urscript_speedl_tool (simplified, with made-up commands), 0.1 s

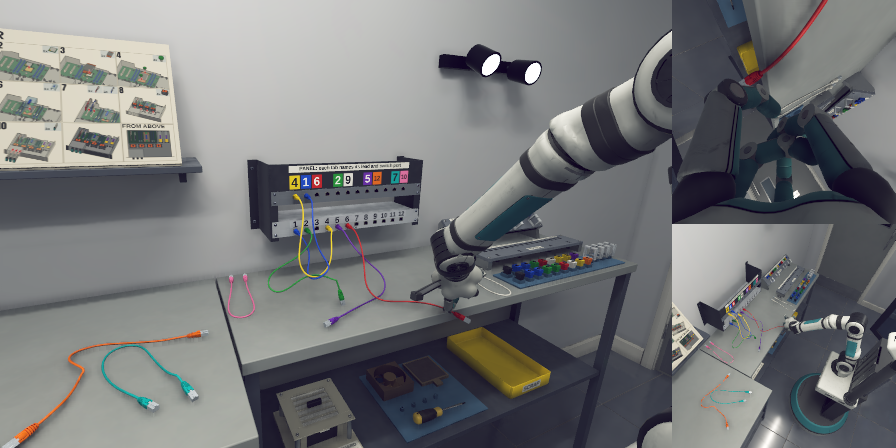R 306 386 783, 34 67 66, 47 -73 50, 22, tips 0 -19 133, -14 4 115, 11 15 132, -11 15 133, 21 7 90. Base. Camera 1308, 0 27 96, 100 -2 0

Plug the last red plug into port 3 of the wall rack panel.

speedl(in_tool([-0.012, -0.034, 0.023, -0.04, 0.09, 0.09]), a=5)
rq_move(221)
set_thumb([0.000, 0.000, 0.000])
set_index([0.000, 0.000, 0.000])
set_middle([0.000, 0.000, 0.000])
set_ring([0.000, 0.000, 0.000])
set_little([0.000, 0.000, 0.000])
set_base([0.000, 0.000, 0.00])
